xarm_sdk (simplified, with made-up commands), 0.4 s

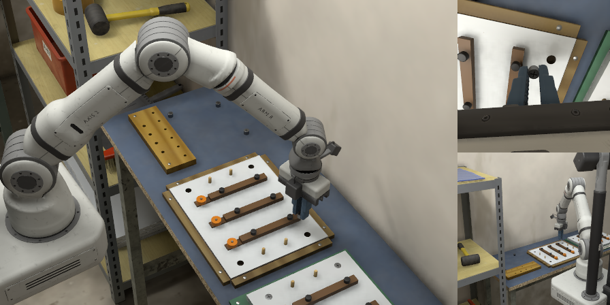R 563 -291 72, 0 1 -100, 20 -98 -1, 13. Base. Camera -238 -1203 1344, 41 62 -67, 84 -55 0
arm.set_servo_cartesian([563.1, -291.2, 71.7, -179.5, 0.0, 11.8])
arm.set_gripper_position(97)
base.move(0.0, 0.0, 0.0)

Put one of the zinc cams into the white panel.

arm.set_servo_cartesian([567.2, -319.5, 66.9, -179.8, 0.3, 12.6])
arm.set_gripper_position(3)
base.move(0.1, 0.0, 0.0)
